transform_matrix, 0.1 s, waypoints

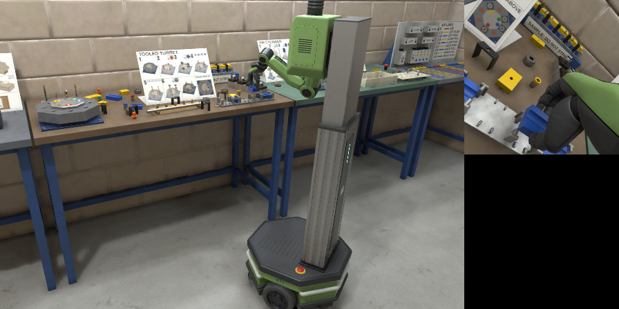R 465 -328 947, -3 -11 -99, 85 -53 3, 34, tips 15 22 124, 24 71 125, 7 72 125, -10 43 56. Base. Camera -471 1572 1472, 45 -79 -41, -87 -50 3
matrix: 0.532 0.846 -0.034 0.465 0.839 -0.532 -0.112 -0.328 -0.112 0.031 -0.993 0.947; gripper: 0.034; thumb: 0.015 0.022 0.124; index: 0.024 0.071 0.125; middle: 0.007 0.072 0.125; ring: -0.010 0.043 0.056
base: 0.000 0.000 0.000

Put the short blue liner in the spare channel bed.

matrix: 0.537 0.842 -0.051 0.463 0.836 -0.539 -0.099 -0.326 -0.111 0.010 -0.994 0.938; gripper: 0.020; thumb: 0.017 0.050 0.115; index: 0.022 0.056 0.121; middle: 0.006 0.058 0.120; ring: -0.010 0.042 0.057
